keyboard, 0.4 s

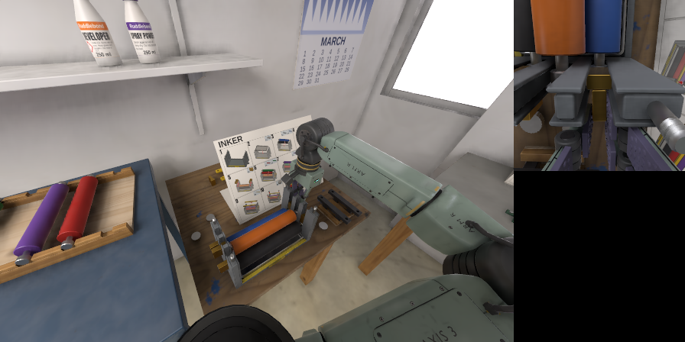R 144 445 388, 0 100 0, -53 0 85, 10. Base. Head -15 39. Camera 1355, 0 64 77, 100 0 0

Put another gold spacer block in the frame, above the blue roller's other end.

> z16
